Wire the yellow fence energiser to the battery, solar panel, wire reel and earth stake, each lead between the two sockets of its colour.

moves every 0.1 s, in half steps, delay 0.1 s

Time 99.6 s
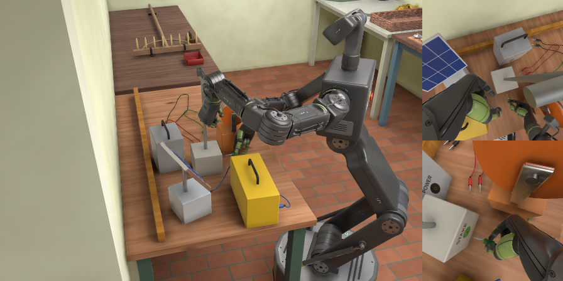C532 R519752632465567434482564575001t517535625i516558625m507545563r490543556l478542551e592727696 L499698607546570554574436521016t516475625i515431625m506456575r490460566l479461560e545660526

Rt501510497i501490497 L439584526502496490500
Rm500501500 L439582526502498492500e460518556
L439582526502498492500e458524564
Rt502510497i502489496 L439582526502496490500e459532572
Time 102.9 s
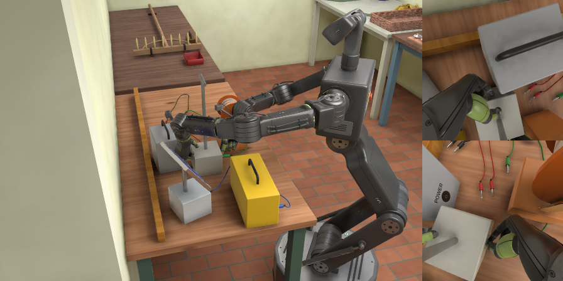C532 R505752630464568437489564576000t516542623i517552624m507544568r490541561l479540555e581713692 L474741621554560559562424521017t516475625i515430625m506456574r490460566l479461560e527677555

R504500502t499490501i499510501m499501503r500500502l500500502 L496498500
Rt499483502i498516501m499501504e494488504 L496498500
R504496502t499483502i498516502m500501504r500500502 Li500499500
R501482512m500500502r500500502l500500502 L502496501i500497501
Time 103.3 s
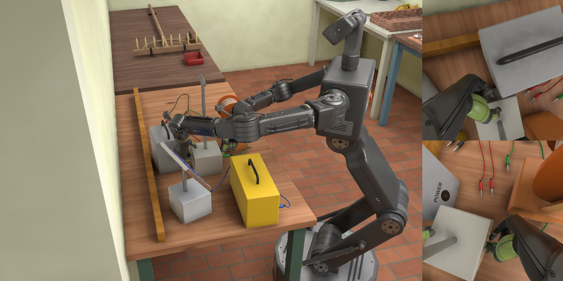C532 R505752630464568437489564576011t515528624i515565625m506545572r490541563l478540557e579710694 L473741621555560559561423521015t516475625i515434625m506456574r490460566l479461560e527678557

R506470520t500496500m500500502r500500502
R516466527501502503500i500501500r500500502l500500502
R527464528499504506500m500499501
R533470524499506506500m500499501r500499501
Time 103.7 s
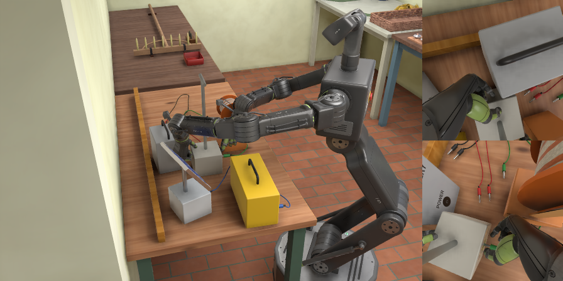C532 R507746634462568437489564576017t515524624i515568626m506544573r490541565l478540559e580709698 L473741621555560559561423521016t516475625i515431626m506456574r490460566l479461560e527678557

R532480517499506506500r500499501l501499501
R520490509
R509496504
hold
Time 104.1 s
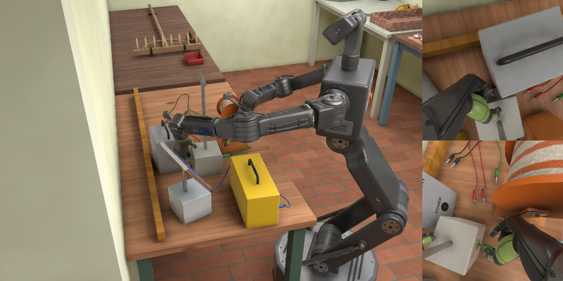C532 R511743637458566438489564576017t515524624i515568626m506544574r490540566l479539560e583710704 L473741621555560559561424521016t516475625i515431626m506456574r490460566l479461560e527678557

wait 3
L504496502
hold
hold
R511510492498498499500t500503500i500496499
